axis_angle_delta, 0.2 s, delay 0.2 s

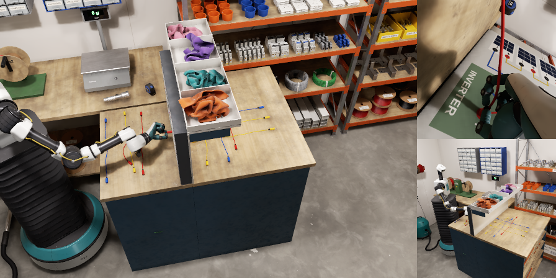R 689 -426 100, 86 -46 -21, 47 88 0, 0, tips 20 35 101, 26 55 103, 7 45 64, -10 42 58, -22 41 52. Base. Camera -54 -1787 1691, 41 54 -73, 78 -62 -3

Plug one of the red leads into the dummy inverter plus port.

position: -2.2 2.6 2.4; rotation: 0.10 0.41 0.91 9.6; gripper: 0.7; thumb: -0.1 -0.4 0.4; index: -0.5 0.7 0.4; middle: -0.1 -0.1 0.6; ring: 0.0 -0.1 0.4; little: 0.1 -0.1 0.4
base: 0.0 0.0 0.0
